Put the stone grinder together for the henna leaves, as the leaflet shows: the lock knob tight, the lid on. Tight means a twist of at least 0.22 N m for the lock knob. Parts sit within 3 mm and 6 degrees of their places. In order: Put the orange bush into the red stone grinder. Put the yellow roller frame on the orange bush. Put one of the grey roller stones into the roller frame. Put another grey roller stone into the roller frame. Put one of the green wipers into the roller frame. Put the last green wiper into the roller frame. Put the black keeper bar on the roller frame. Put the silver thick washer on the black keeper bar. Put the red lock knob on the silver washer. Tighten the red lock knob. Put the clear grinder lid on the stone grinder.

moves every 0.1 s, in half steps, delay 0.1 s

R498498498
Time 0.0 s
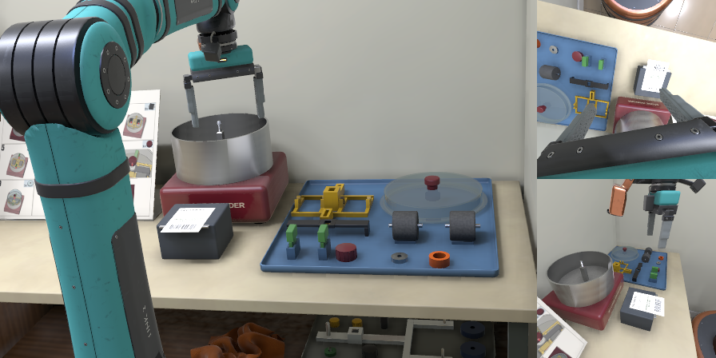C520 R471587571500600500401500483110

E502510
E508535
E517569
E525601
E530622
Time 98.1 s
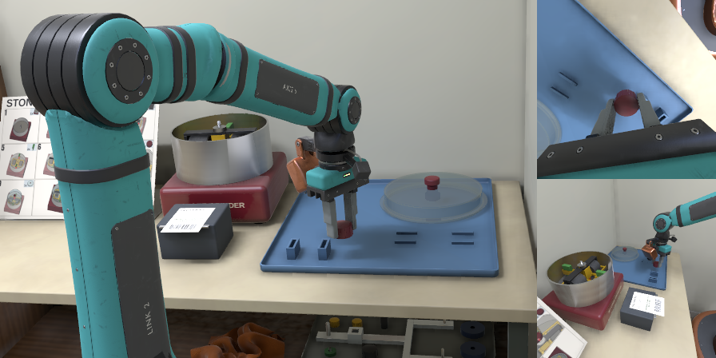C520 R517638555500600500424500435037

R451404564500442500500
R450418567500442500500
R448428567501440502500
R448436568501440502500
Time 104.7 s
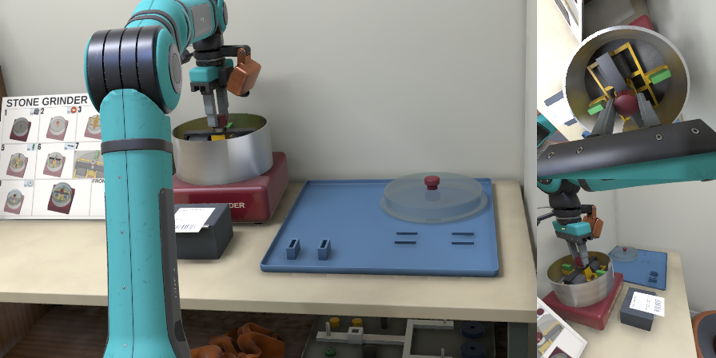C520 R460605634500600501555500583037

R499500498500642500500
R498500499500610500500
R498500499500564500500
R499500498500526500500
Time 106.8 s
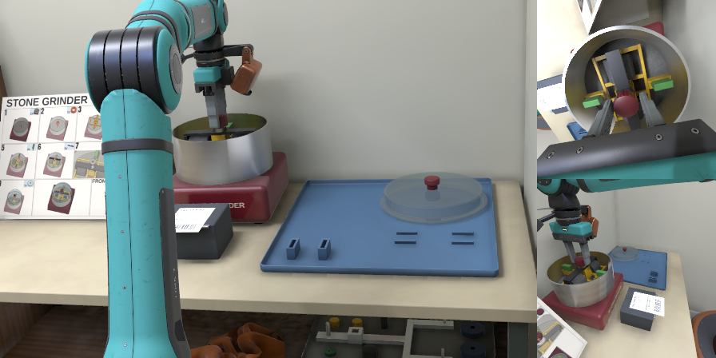C520 R460605634499600500515500599045

R498496496502362500500
R499496498502360500500
R499496497500358500500
R498498499500358500500
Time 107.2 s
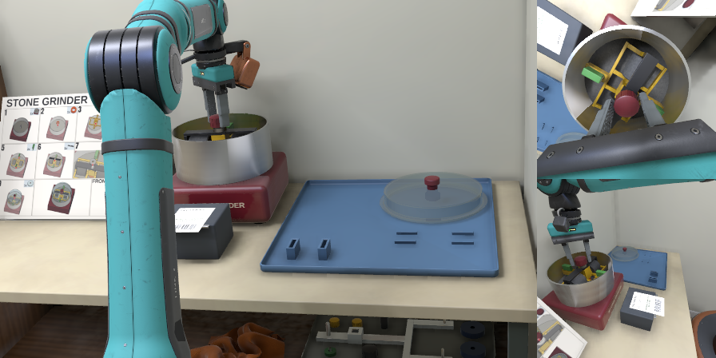C520 R460605634500600500439500579045

R499496498500358500500
R499496498500358500500
R499496496500358500500
R500498496500358500500
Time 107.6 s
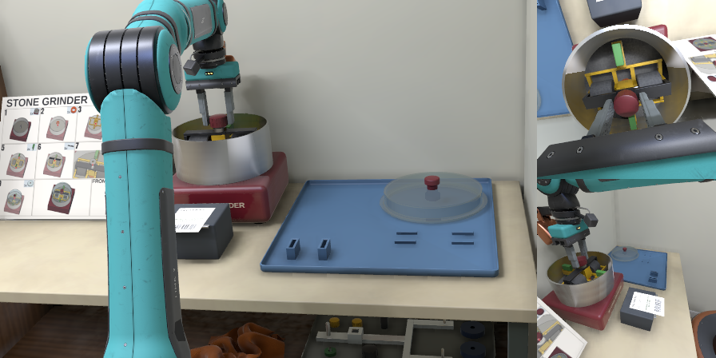C520 R460605634500600499400500507045

R498498498500358500500
R499498497500358500500
R498496499500358500500
R499496499500358500500
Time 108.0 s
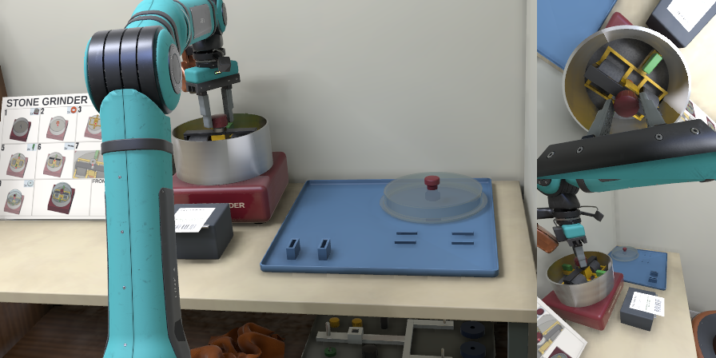C520 R460605634501600500428500431045

R499496498500358500500
R499498498498362501500
R500498498498364500500
R500498498500364500500
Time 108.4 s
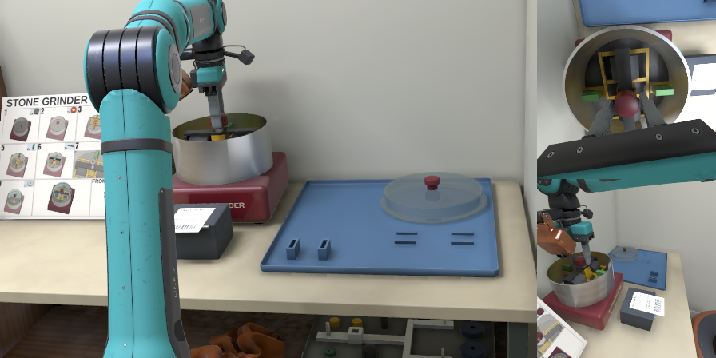C520 R460605634501600500503500400045

R499496498500364500500
R499496497500364500500
R498496499500378500500
R499498499500418500500
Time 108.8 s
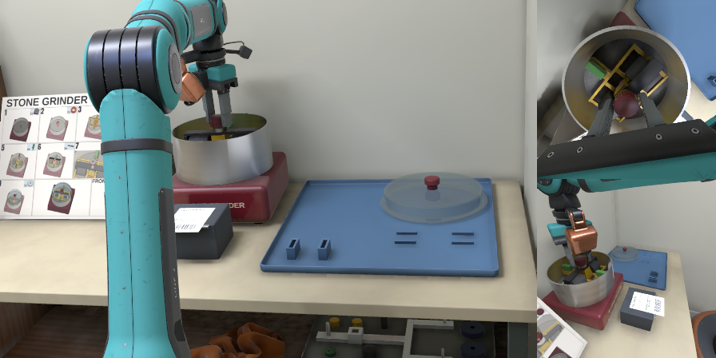C520 R460605634500600500574500433045

R499498498500458500500
hold
hold
hold
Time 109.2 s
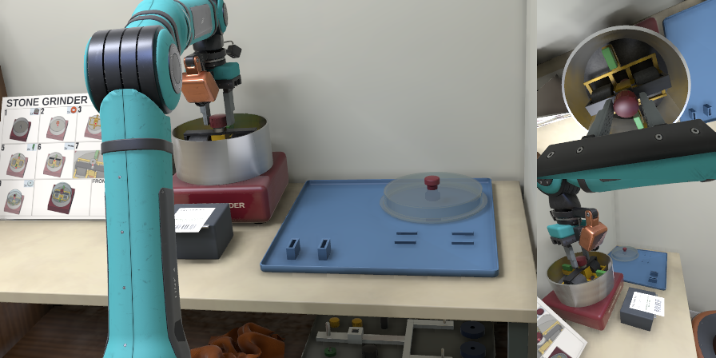C520 R460605634500600500593500464045

R497496497500502500460
R497496497500502500460
R499496496500500500490
R499496496500500500490
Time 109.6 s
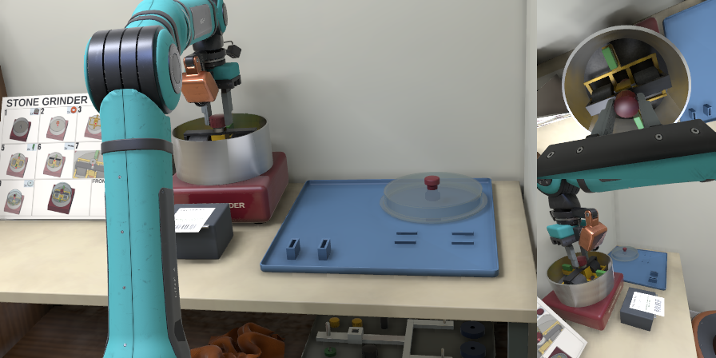C520 R460605634500600500593500464037

R499496496500502500490
R499496496500532500500
R499496496500576500500
R498496496500612500500
R498496497500630500500
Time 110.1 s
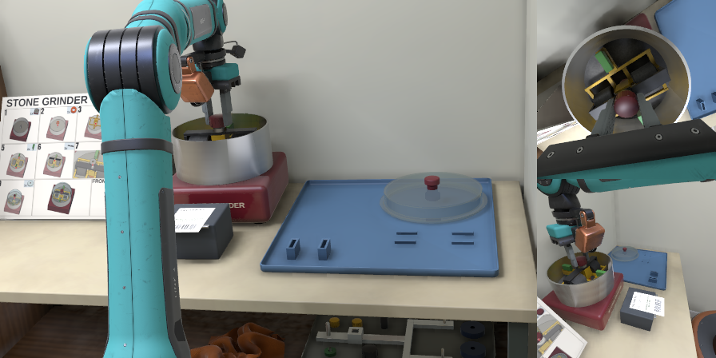C520 R460605634500600500581500442037

R497496497500636500500
R500496497500638500500
R499496497500638500500
R499496498500638500500
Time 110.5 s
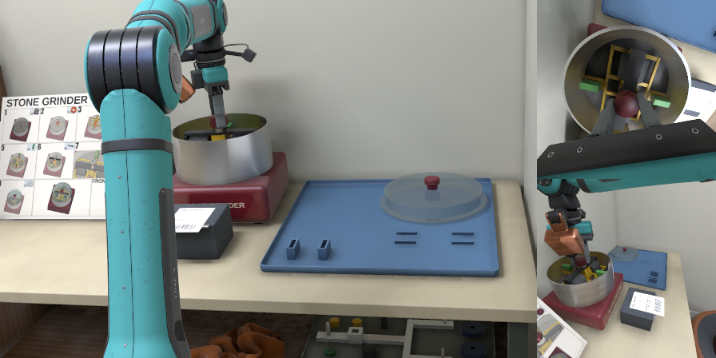C520 R460605634500600500516500401037

R498496498500640500500
R498496498500640500500
R497496499500642500500
R499496498500642500500
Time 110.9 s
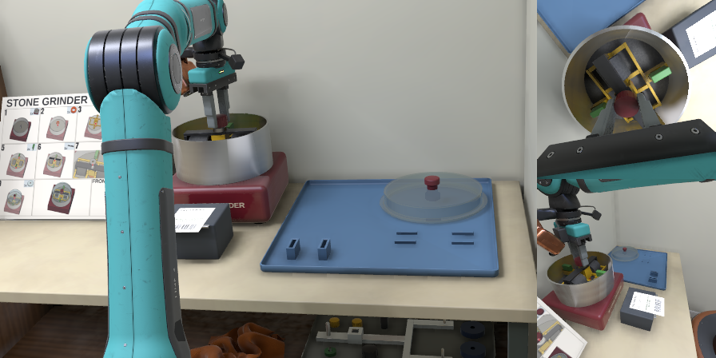C520 R460605634500600500438500421037

R499496499500642500500
R498496499500642500500
R498496499500642500500
R498496498500644500500
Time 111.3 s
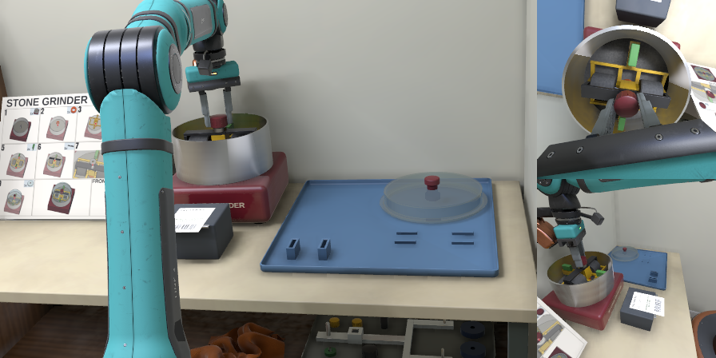C520 R460605634500600500400500493037

R498496498500644500500
R500496498500642500500
R499496498500642500500
R499496498500640500500
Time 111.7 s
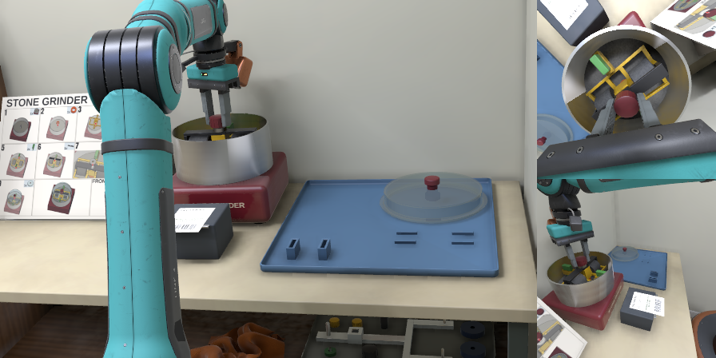C520 R460605634500600500428500570037

R498496499500640500500
R498496499500638500500
R501496498500636500500
R500496498500636500500
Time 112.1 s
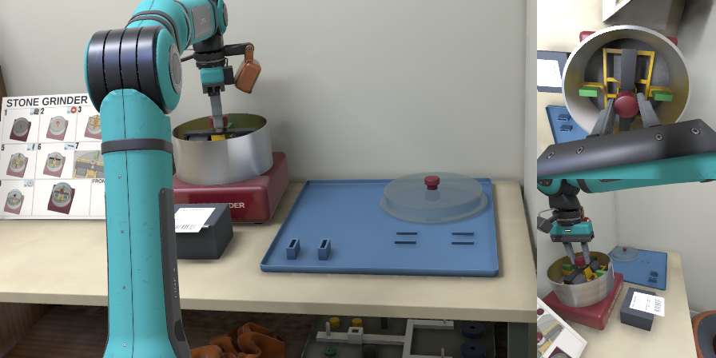C520 R460605634500600500502500600037

R500496498500636500500
R499496498500636500500
R499496498500636500500
R500496497500634500500
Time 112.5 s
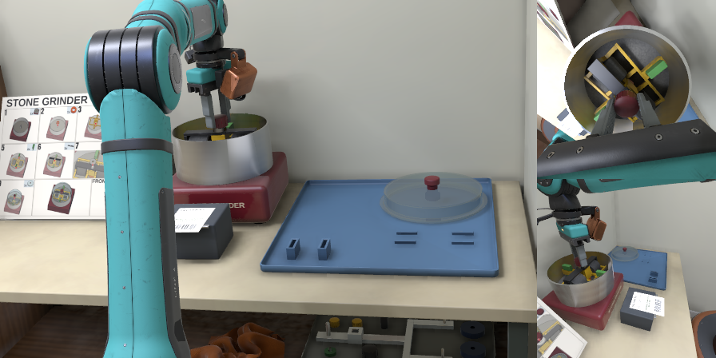C520 R460605634500600500573500568037

R500496497500604500500
R499496497500560500500
hold
hold
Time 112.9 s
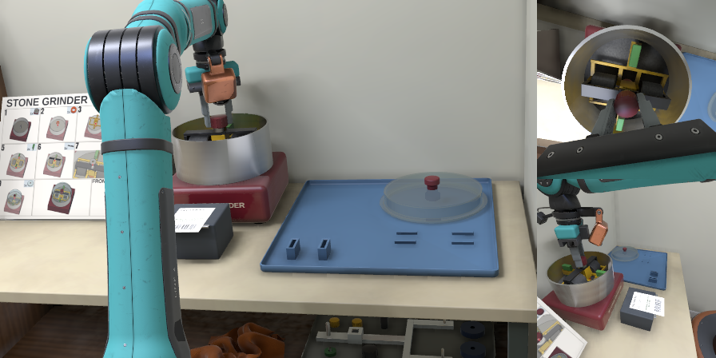C520 R460605634500600500598500520037

hold
R498496498500500500510
R498496498500500500508
hold
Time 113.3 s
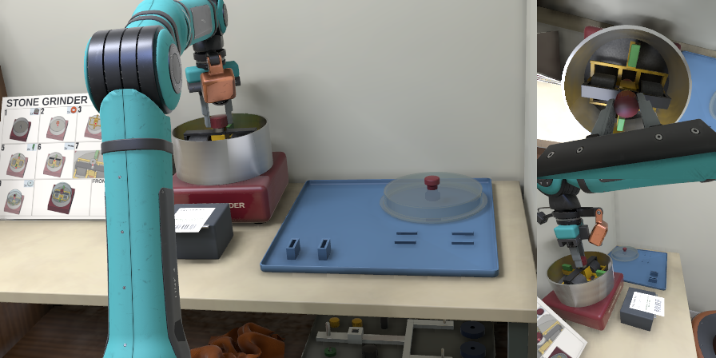C520 R460605634500600500598500519045

hold
hold
R498498498500470500500
R498498498500426500500
R498498498502388500500
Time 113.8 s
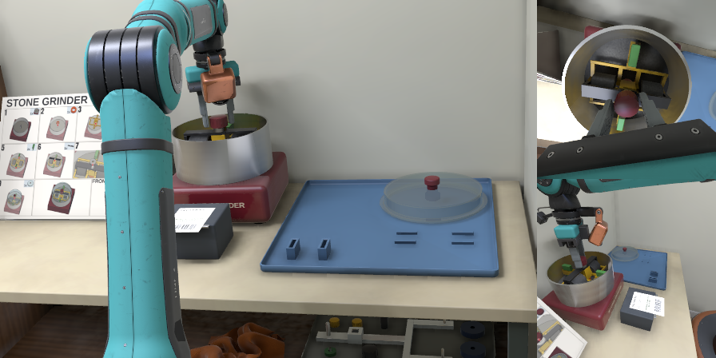C520 R460605634500600500598500522045

R499498497502370501500
R499496497501364498500
R500496497501364498500
R499496498502364499500
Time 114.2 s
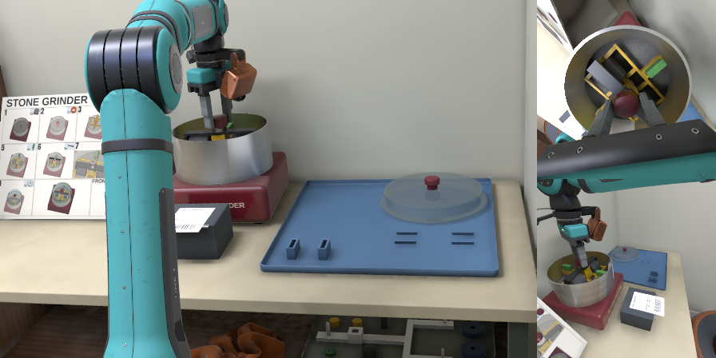C520 R460605634499600500561500579045

R498498496500364500500
R499498496500364500500
R498498498500362500500
R498496498500360500500
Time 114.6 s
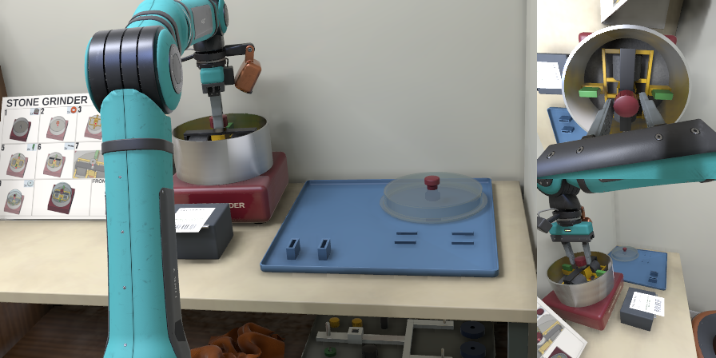C520 R460606634499600500485500599045

R499496497500358500500
R499496497502358501500
R499498496501358501500
R498498497501358502500
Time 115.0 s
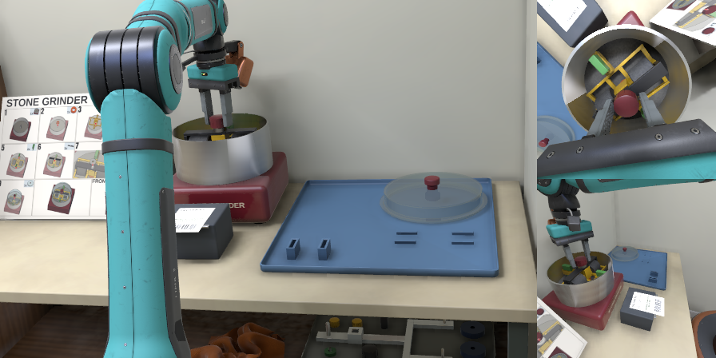C520 R460605634500600499417500556045

R499496496500358500500
R500496498500358500500
R500496498500358500500
R499498498500358500500
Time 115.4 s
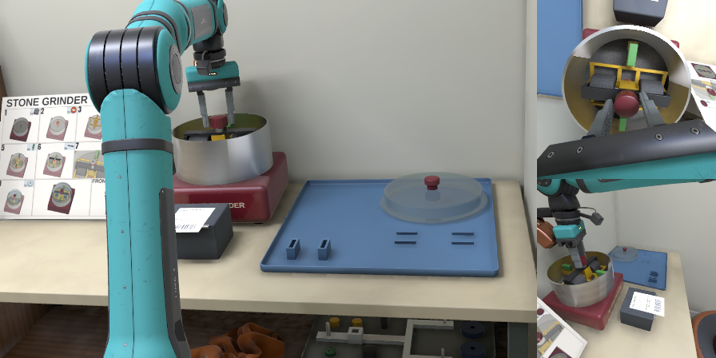C520 R460605634500600499403500475045

R498498499500358500500
R498496499500358500500
R499496498500360500500
R499496498500360500500
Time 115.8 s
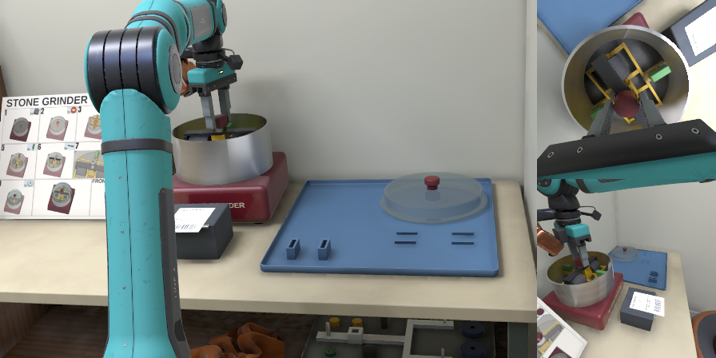C520 R460605634501600499453500412045

R499498498500362500500
R500498498500364500500
R498498498500364500500
R499496497500364500500
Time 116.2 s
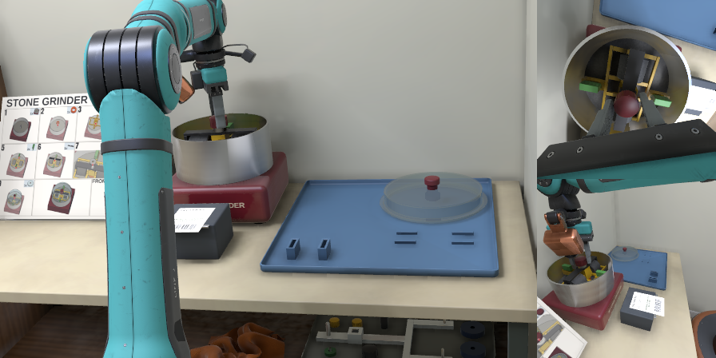C520 R460605634501600500523500403045

R498496499500366500500
R499496499500396500500
R499498498500440500500
hold
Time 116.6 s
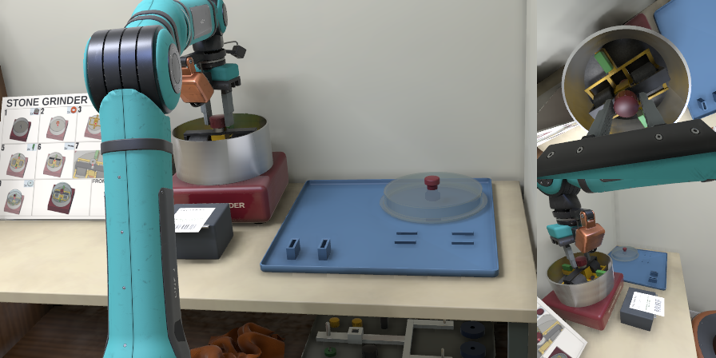C520 R460605634500600501589500454045

hold
hold
R497496497500500500460
R497496497500500500460
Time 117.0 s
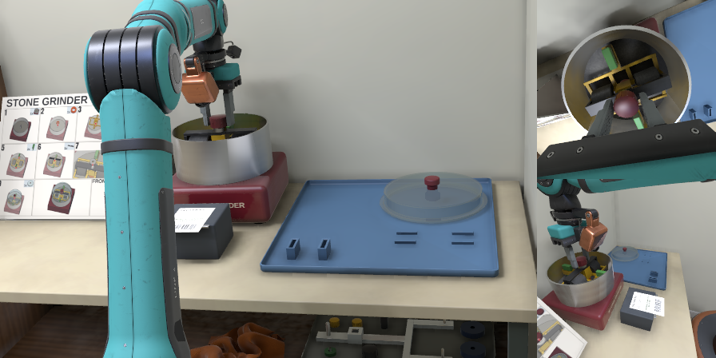C520 R460605634500600501593500463045

R499496498500500500460
R499496498
R499496498500502500500
R499496498500532500500
R499496498500576500500
